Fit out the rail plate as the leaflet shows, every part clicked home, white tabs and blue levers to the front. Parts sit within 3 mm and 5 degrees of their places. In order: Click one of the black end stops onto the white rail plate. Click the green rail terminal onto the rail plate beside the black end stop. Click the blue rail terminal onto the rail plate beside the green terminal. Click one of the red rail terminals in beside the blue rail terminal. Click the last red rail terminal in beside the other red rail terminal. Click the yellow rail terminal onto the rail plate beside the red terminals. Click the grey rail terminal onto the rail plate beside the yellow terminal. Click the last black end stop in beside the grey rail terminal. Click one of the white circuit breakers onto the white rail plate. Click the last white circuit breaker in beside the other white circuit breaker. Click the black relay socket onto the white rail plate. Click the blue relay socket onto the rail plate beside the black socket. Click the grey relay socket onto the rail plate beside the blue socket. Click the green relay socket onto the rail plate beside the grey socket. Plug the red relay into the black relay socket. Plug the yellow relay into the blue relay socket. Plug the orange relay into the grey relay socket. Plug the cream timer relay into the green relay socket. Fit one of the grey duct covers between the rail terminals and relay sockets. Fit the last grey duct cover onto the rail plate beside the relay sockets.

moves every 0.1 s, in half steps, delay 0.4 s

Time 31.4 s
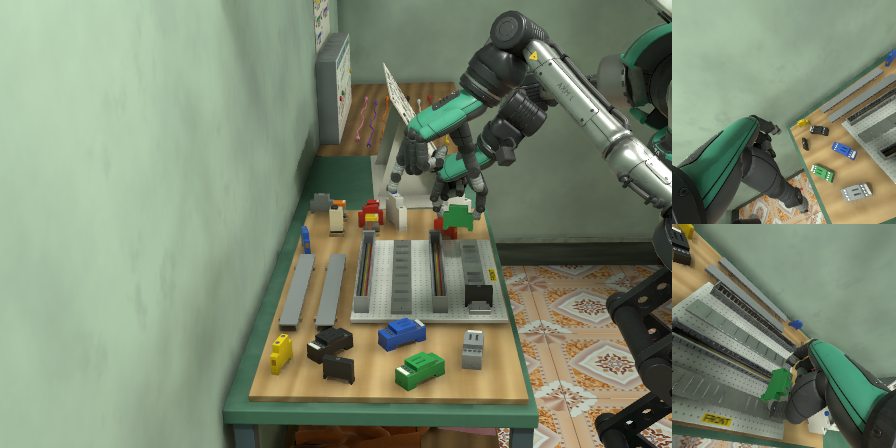C522 R553632581504598520403499524032t515514624i514577625m506545563r490543556l478542551e594593652 L531590505500600500600500492072t515512623i516394624m506456574r490460566l478461560e598583441

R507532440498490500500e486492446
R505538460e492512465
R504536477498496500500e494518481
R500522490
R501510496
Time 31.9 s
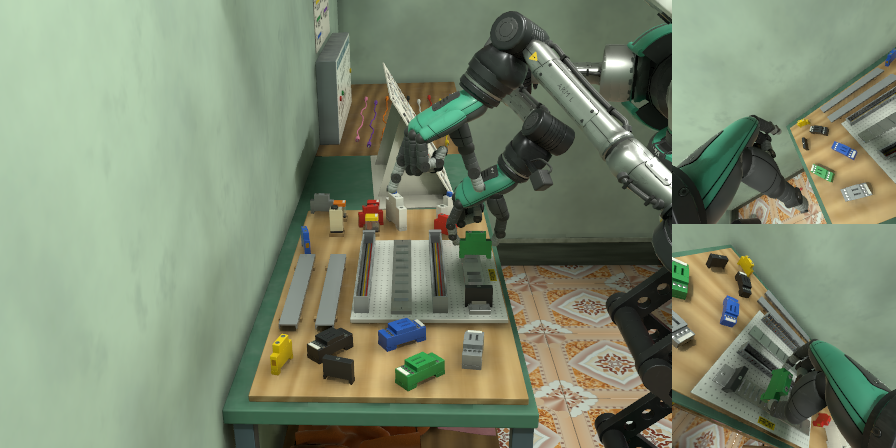C522 R556634555501598521401499510032t515514624i514577625m506545563r490543556l478542551e581577629 L531590505500600500600500492072t515512623i516394624m506456574r490460566l478461560e598583441

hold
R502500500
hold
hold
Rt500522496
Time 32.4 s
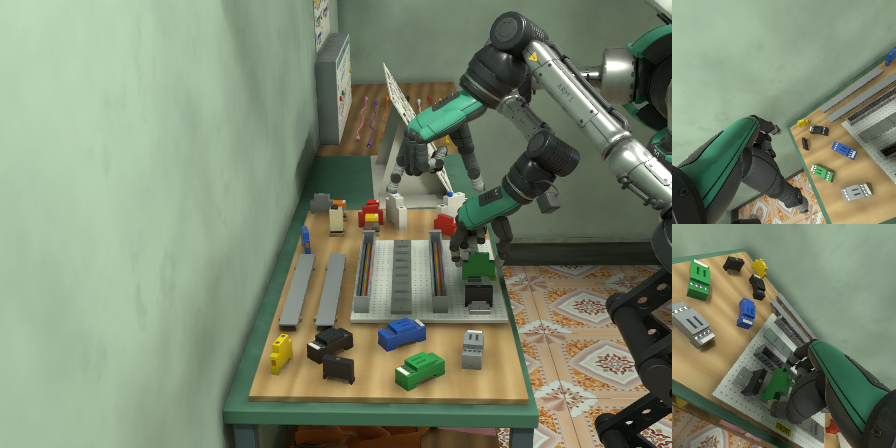C522 R556640551501598521400499508032t515514624i514577625m506545563r490543556l478542551e580580624 L531590505500600500600500492072t515512623i516394624m506456574r490460566l478461560e598583441

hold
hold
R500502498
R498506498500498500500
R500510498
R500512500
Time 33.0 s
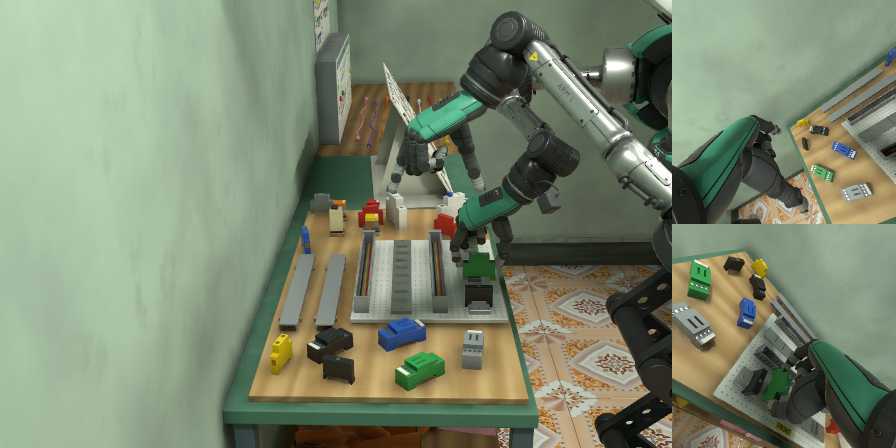C522 R556640551500598521400499508032t514514624i515577625m506545563r490543556l478542551e580580624 L531590505500600500600500492072t515512623i516394624m506456574r490460566l478461560e598583441

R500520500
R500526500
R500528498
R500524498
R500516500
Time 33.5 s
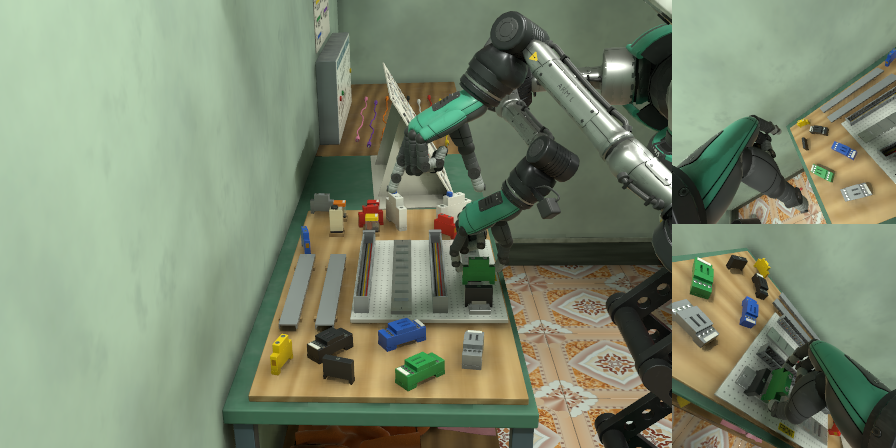C522 R556642550500598521400499507032t514514624i515577625m506545563r490543556l478542551e580581624 L531590505500600500600500492072t515512623i516394624m506456574r490460566l478461560e598583441

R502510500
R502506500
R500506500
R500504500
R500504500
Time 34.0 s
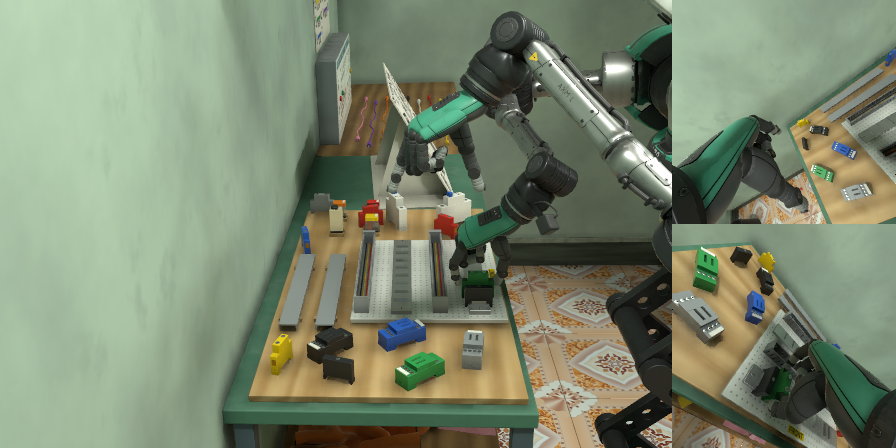C522 R556648550500598521400499507032t514514624i515577625m506545563r490543556l478542551e580584623 L531590505500600500600500492072t515512623i516394624m506456574r490460566l478461560e598583441

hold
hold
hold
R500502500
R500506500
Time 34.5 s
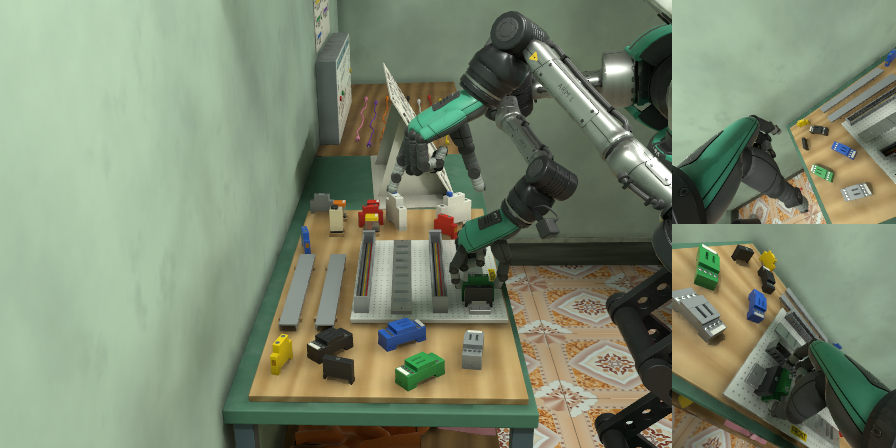C522 R556650550500598521400499507032t514514624i515577625m506545563r490543556l478542551e580585623 L531590505500600500600500492072t515512623i516394624m506456574r490460566l478461560e598583441

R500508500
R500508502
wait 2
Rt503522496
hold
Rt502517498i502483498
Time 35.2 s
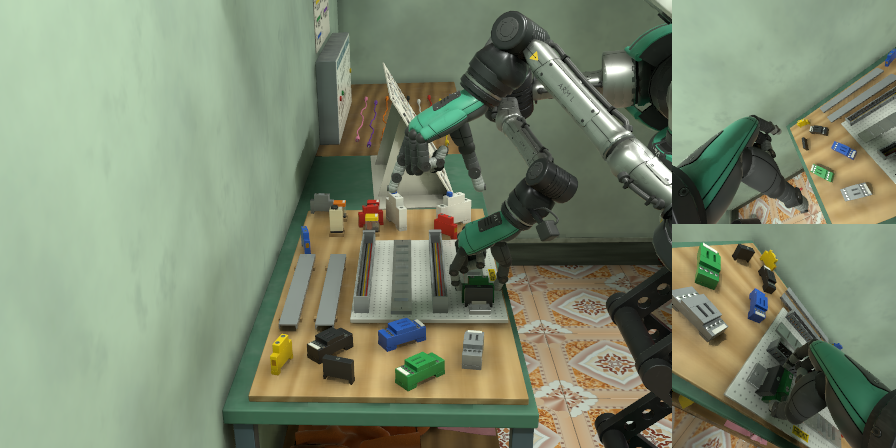C522 R556651550500598520400499507032t513514624i514577625m506545563r490543556l478542551e580586623 L532590505500600500600500492072t515512623i516394624m506456574r490460566l478461560e598583441

R500502500t501506500i501494500
R500500500t500499500i500501500
Rt500499500i500501500
R500498500t500498500i500502500
R502484500t500498500i500502500e500488500
R500466502t500495500i500506500m500500502r500499501l500499501e499478504
R493452507498502500500t501495500i500507500m500499506r500499502l500500503e500474512
R486450515496506501500m500498507r500498506l500499504e502478522
R470462528494514501500t502499500i501502500m500499507r500499504l501497504e507486525
R455484543490522500500m500500506r500497504l501498504e508496535
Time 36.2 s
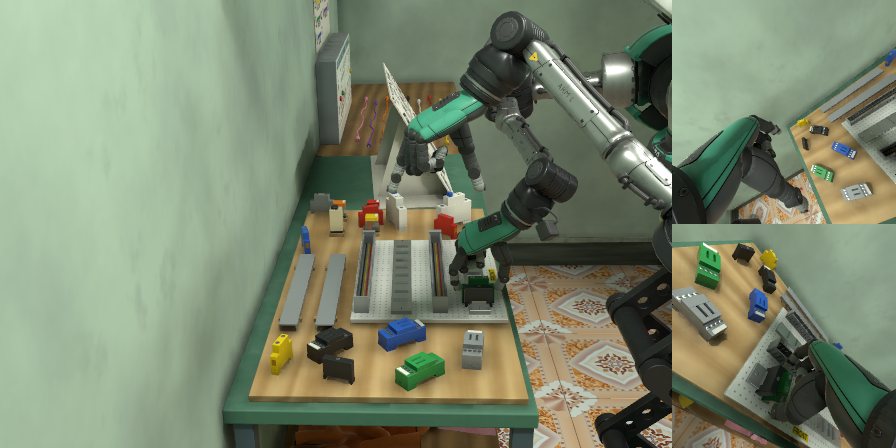C522 R556650550500598521400499507036t513511624i514580625m506545563r490543556l478542551e580585622 L531590505500600500600500492072t515512623i516394624m506456574r490460566l478461560e598583441

R436496560486532502500r500498503l501499504
R422500573482540503500r500499503
R408498586481546508500
R400500597479550510500r500501502l500500501e521508547
R395500602480554512500e519506539
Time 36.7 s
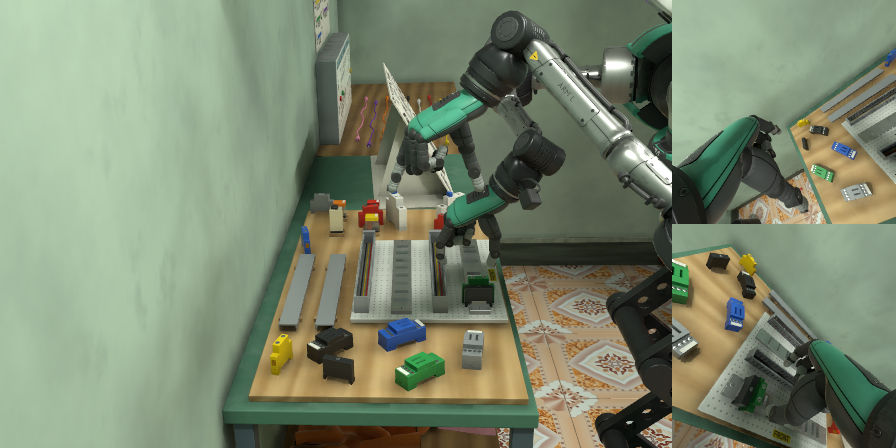C522 R550640555502599516401499516043t515507624i515586625m506543572r490540561l479539556e581580628 L531590505500600500600500492072t515512623i516394624m506456574r490460566l478461560e598583441

R393498603480554514500e515506528
R395500602480554516500r500500501e509510517
R394500600483554519500e503512506
R394500600485554521500e496512491
R397500596487554521500e490510477
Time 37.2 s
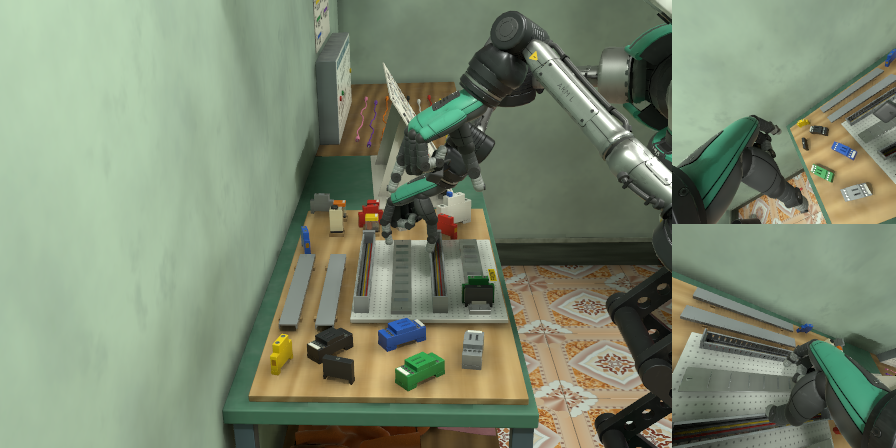C522 R529641574499600500414499551043t515507624i515586625m506544574r490540565l479539559e586583641 L531590505500600500600500492072t515512623i516394624m506456574r490460566l478461560e598583441

R408500588489550520500e486508466
R418502574491544520500e482510458
R431500559495536517500e486506456
R447504546499528514500
R465510529500518510500
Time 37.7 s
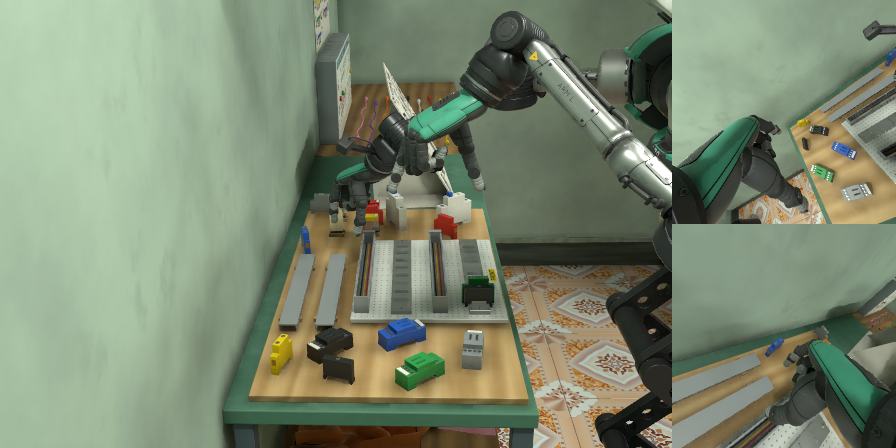C522 R498641603480597489452500588043t515507624i515586625m506544574r490540566l479539560e586585640 L531590505500600500600500492072t515512623i516394624m506456574r490460566l478461560e598583441

R479520516499510506500
R491516506
R498506500500502502500
hold
hold
